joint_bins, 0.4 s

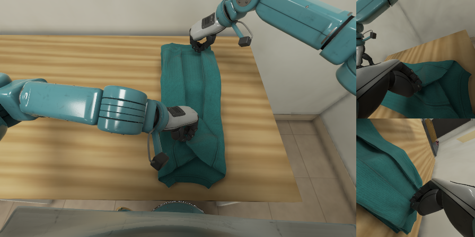R joints 93 19 -82 63 91 -53 -54, 671 -55 902, 38 -9 -92, 7 100 -7, 0, tips 16 47 121, 21 56 125, 5 46 121. L joints 76 31 -84 137 41 -75 60, 349 -6 861, -8 -8 -99, -69 73 0, 0, tips 16 -45 122, 22 -56 126, 5 -53 123. Torso joints 231. Base. Camera 167 3 1268, 51 2 -86, 5 -100 0

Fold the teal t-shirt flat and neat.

129 125 128 126 127 128 130 0 128 128 128 128 128 128 128 128 128 126 133 128 133 125 126 131 0 128 128 128 128 128 128 128 128 128 128 128 128 128
